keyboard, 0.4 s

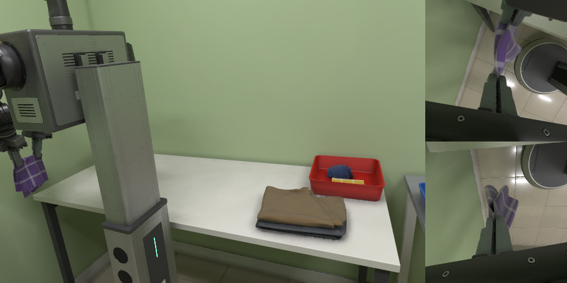R -775 364 1173, -18 97 -15, 96 14 -26, 3. L -800 366 1082, -8 97 22, 96 14 -26, 3. Base. Camera 636, -2 30 95, 100 8 0

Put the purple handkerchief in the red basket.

R> x3 L> z3 B -16 0 0.3
